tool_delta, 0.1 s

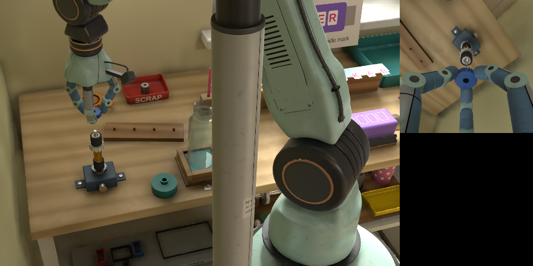R -185 681 834, 0 100 0, -83 0 -56, 24, tips 0 -21 146, 17 10 146, -17 10 146. Base. Camera 889, 3 66 75, 100 -5 0

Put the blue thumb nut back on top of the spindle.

R499500519500500500485t500508497i490495495m511494495 B500500500
